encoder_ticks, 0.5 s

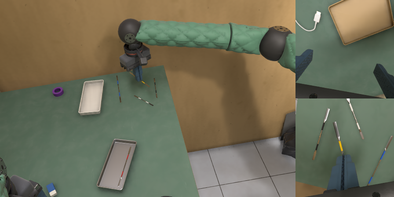R joints 84 41 -73 68 81 -100 51, 971 -393 61, 0 0 -100, 43 90 0, 2. L joints 104 44 -89 86 99 -101 43, 869 280 217, 0 0 -100, 0 100 0, 110. Torso joints 483. Camera 462 375 826, 38 -61 -69, -89 -44 -11
3004,2516,1214,2824,2965,915,2626,2,3227,2544,1037,3025,3172,901,2539,110,483

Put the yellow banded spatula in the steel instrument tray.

2995,2460,1222,2905,2967,901,2987,0,3227,2545,1037,3026,3172,901,2540,110,484
